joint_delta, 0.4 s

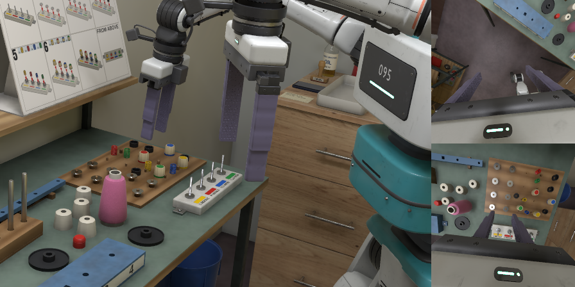R joints 114 48 -116 94 -81 81 -99, 512 -293 152, 8 -7 -99, -62 -78 1, 50. L joints 135 39 -120 76 -58 100 -150, 497 290 342, 0 0 -100, 0 -100 0, 128. Torso joints 342. Camera 775 1157 696, -25 -90 -36, -97 23 11

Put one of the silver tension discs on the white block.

R386411493362535425454488 L500500500500501501500500
